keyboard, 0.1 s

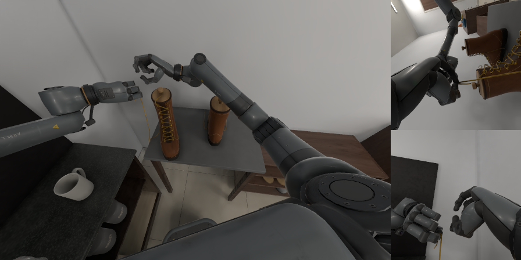R -216 242 479, -88 38 -29, -47 -79 40, 3, tips 18 33 108, 25 60 109, 6 44 75, -13 40 67. L -232 294 452, 29 36 88, -95 23 22, 0, tips 17 -40 108, 24 -50 109, 6 -45 65, -13 -42 58. Base. Camera 629, 0 76 65, 100 0 0

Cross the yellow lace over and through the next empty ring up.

R> d2 f1 i1 e2 l1 x1 L> a3 f10 s3 q2 l4
